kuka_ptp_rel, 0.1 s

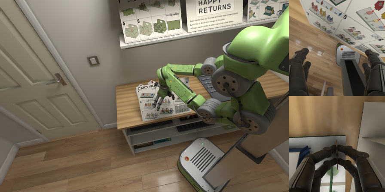R joints -20 43 -1 35 153 93 17, 586 -10 41, -2 0 -100, -91 41 1, 0, tips 19 -6 145, 18 7 146, -18 7 146, -18 -6 146. L joints 4 -43 84 69 56 -143 142, 404 220 218, 0 0 -100, 0 -100 0, 126, tips 18 74 147, 18 -74 147, -18 -74 147, -18 74 147. Torso joints 838. Base. Camera -29 639 932, 59 -36 -73, -60 -79 -10

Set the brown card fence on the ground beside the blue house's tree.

R: PTP_REL {A1 0.13, A2 -0.15, A3 -0.08, A4 0.07, A5 0.36, A6 -0.28, A7 -0.08}
R: GRIP(0.5)
